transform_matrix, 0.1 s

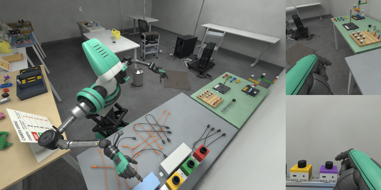R 541 -446 1053, 79 12 -61, 53 -64 56, 72, tips 15 -13 123, 15 106 124, 6 44 74, -10 40 66, -22 39 60. L 442 470 992, 45 -21 -87, -44 -90 -1, 72, tips 15 12 123, 15 -106 124, 6 -43 75, -10 -40 66, -21 -39 60. Base. Camera 621 -616 1748, -27 69 -68, 92 39 2
right matrix: 0.325 0.526 0.786 0.541 0.758 -0.642 0.115 -0.446 0.565 0.558 -0.607 1.053; gripper: 0.072; thumb: 0.015 -0.013 0.123; index: 0.015 0.106 0.124; middle: 0.006 0.044 0.074; ring: -0.010 0.040 0.066; little: -0.022 0.039 0.060
left matrix: 0.780 -0.440 0.445 0.442 -0.385 -0.898 -0.213 0.470 0.494 -0.006 -0.870 0.992; gripper: 0.072; thumb: 0.015 0.012 0.123; index: 0.015 -0.106 0.124; middle: 0.006 -0.043 0.075; ring: -0.010 -0.040 0.066; little: -0.021 -0.039 0.060
base: 0.000 0.000 0.000

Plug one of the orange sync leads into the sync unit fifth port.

right matrix: 0.173 0.637 0.751 0.543 0.865 -0.462 0.193 -0.444 0.470 0.617 -0.631 1.012; thumb: 0.015 -0.012 0.123; middle: 0.006 0.043 0.075; little: -0.021 0.038 0.059
left matrix: 0.780 -0.440 0.445 0.442 -0.385 -0.898 -0.212 0.470 0.493 -0.006 -0.870 0.992; gripper: 0.071; index: 0.015 -0.105 0.123
base: 0.000 0.000 0.001
